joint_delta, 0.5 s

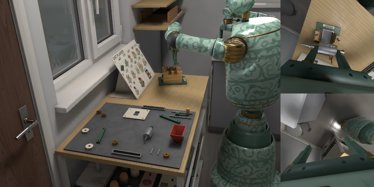R joints 115 101 -88 124 -131 133 -84, 324 -464 208, 1 0 -100, -86 50 0, 110. L joints 106 6 -94 75 131 -108 136, 528 -13 157, -1 1 -100, -53 85 1, 58. Torso joints 265. Base. Camera -279 1609 772, 51 -75 -43, -84 -54 -5

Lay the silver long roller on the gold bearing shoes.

R500501500500501499500500 L483489495484476516492490
